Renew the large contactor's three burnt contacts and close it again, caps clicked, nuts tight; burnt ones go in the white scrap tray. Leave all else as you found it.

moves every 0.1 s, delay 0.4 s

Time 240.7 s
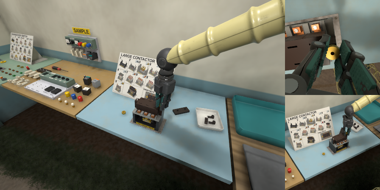C537 R525605372499600500555500417021e601487301

R500499500500525499500
R500499500500511499500
hold
hold
R500499500500494499513
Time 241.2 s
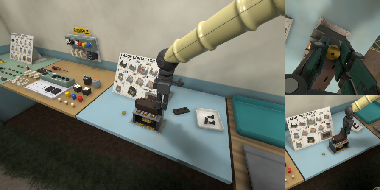C537 R525605372499600500467500405021e582475295

R500499500500485499500
R500499500500469499500e524511507
R499500499500454500500
R501501500500448500500e539523512
R501500500500447500500e538526513
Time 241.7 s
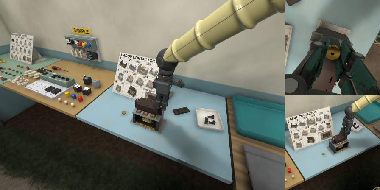C537 R525605372499600500462499408025e581474295

R499500500500447500500e535527513
R499500500500447500500e531527513
R500501500499448499500e528527512
R500500500500448499500
R500500500500447500500e524527510
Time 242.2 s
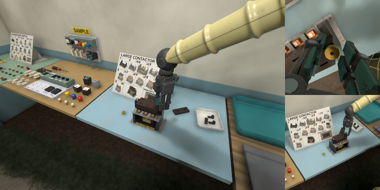C537 R525605372500600500542500409034e598484300

R500500499499447500500
R500501500499447500500e519527510
R499500500500447500500e518527509
R499500500500447500500e516526508
R500500500500448500500e514524508
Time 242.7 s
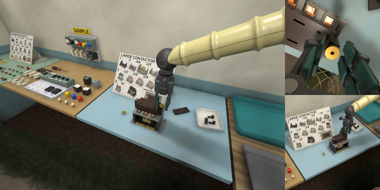C537 R525605372500600500599500488034e613499306

R500501500500447500500e512523508
R499501499500446500500e511522507
R499500499500447499500e509522507
R500500500500447499500
R500500500499448500500e507520506
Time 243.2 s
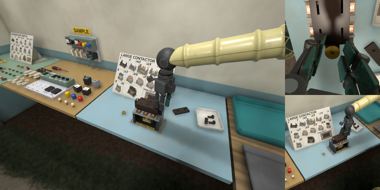C537 R525604372500600500562500578034e623513311

R499500500499450500500
R500500500500450500500e507519505
R500500500500449500500
R500500500500449500500e505518505
R499500500500449500500
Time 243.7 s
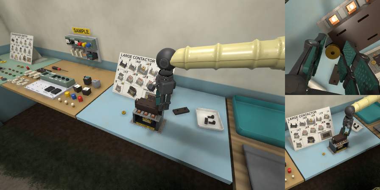C537 R525604372500600500465500594034e628525315

R499501500500450500500e504517504
R499500499500450500500e504517504
R500500499500455500500e503515504
R500500500500463500500
R499500500500475500500
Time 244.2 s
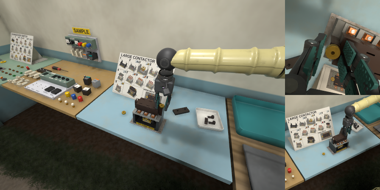C537 R525604372500600500403500524034e631534317

hold
hold
R500500500500501499479
R500500500500506499500e500502501
R500500500500514500500
